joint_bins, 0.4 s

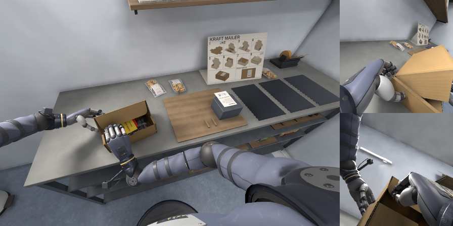R joints 37 4 -97 80 -89 -82 113, 486 143 948, 95 29 -7, 7 3 100, 0, tips 14 43 123, 21 52 125, 4 51 124, -12 51 121, -28 53 109. L joints 83 45 -123 63 6 51 132, 577 199 895, -38 -73 -57, -89 46 0, 62, tips 15 -8 125, 21 -83 126, 4 -85 125, -12 -86 122, -28 -88 109. Torso joints 715. Base. Head -16 50. Camera 124 -20 1422, 62 -17 -77, -27 -96 0

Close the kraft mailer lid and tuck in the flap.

116 141 122 170 125 122 97 144 127 98 131 129 155 130 128 150 128 128 152 128 128 151 128 128 128 128 128 128 128 128 166 128 128 128 128 126 128 128 128 128 128 128 128 128 128 128 128 128 128 128 128 128
